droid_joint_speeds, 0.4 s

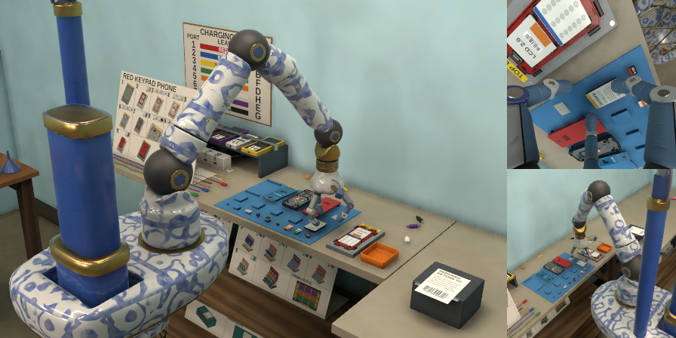R joints 12 35 -9 108 8 37 -143, 492 -151 35, 0 -1 -100, -46 89 -1, 59, tips 0 -37 139, 33 19 140, -33 19 140. Torso joints 511. Base. Camera -786 -1014 838, 69 61 -39, 66 -75 0

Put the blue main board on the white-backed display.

[-0.65, 0.03, -0.02, -0.06, 0.05, 0.05, 0.62, 0.58, 0.000, 0.000, 0.000, 0.000, 0.000, 0.000, 0.000, 0.000, 0.000, -0.001, 0.000, 0.000, 0.000]
